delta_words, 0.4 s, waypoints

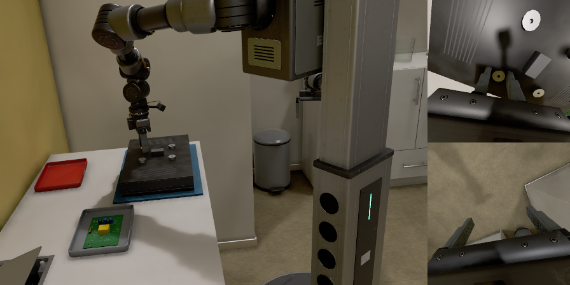R 400 621 1808, 0 100 0, -99 0 14, 110. L -286 567 1411, 0 100 0, 33 0 -94, 32. Base. Camera 645, -2 37 93, 100 6 0

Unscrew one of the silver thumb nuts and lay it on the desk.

R right 0 L right 0 ccw 12 close 12 B500500500
